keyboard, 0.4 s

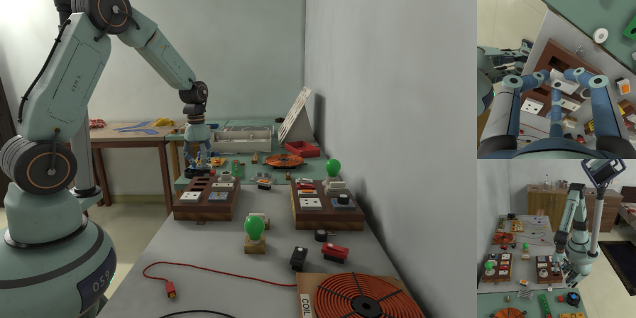R -151 306 947, 1 100 0, 99 -1 -10, 28, tips 0 -20 146, 19 11 147, -20 11 146. Base. Camera 416, -1 29 96, 100 5 0

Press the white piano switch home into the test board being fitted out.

> a5 f18 w5 e1 x15 middle 1 1 0
